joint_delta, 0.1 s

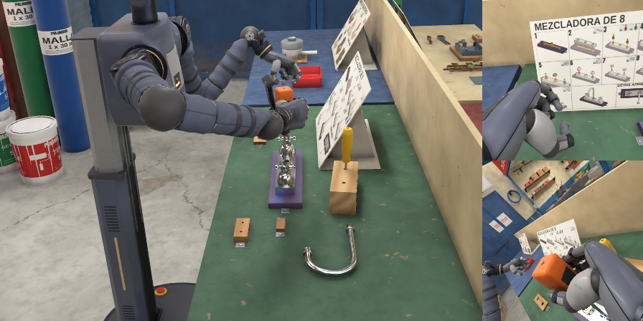R joints 108 67 -130 119 23 24 138, 434 -99 283, -34 91 -23, 94 35 0, 36, tips 16 21 124, 21 72 126, 4 73 125, -13 73 122, -28 72 109. L joints 2 25 39 124 53 -98 20, 428 389 173, 15 -48 -86, -95 -31 0, 11, tips 18 -29 106, 17 -66 108, 6 -43 74, -10 -40 66, -21 -39 59. Torso joints 768. Base. Camera 498 -1589 838, -11 89 -43, 99 10 -6

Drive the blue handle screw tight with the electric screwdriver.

R491500503496501503493485t501531489i500483496m501493498r500496499l501497500 L500500499500499500500501t500501500i500500500m500500500r500500500l499500500 B500500500
